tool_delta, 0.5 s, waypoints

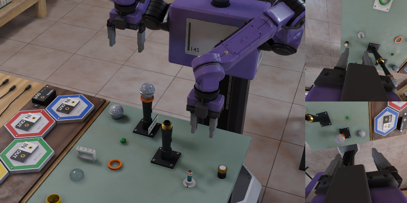R -84 800 1427, 0 100 0, -92 0 38, 94. L 150 898 1099, 0 100 0, -92 0 39, 44. Camera 1118, 0 59 81, 100 0 0

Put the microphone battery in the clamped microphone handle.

R500500500 L512529637500501500500
